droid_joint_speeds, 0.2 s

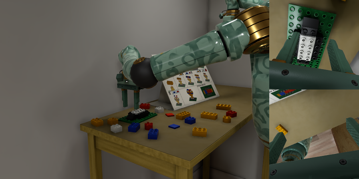R joints 123 49 -91 75 -134 141 152, 543 -361 1135, 0 0 -100, 0 -100 0, 110. L joints 69 40 -54 80 107 -123 -3, 570 304 865, 0 0 -100, 97 25 0, 52. Torso joints 276. Base. Camera -269 876 1134, 80 -57 -19, -58 -81 -2

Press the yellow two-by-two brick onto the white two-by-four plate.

[0.00, -0.01, 0.00, -0.01, 0.00, 0.00, 0.00, 0.00, -0.07, 0.22, 0.17, -0.21, -0.05, 0.08, -0.58, 0.53, 0.000, 0.000, 0.000, 0.00]
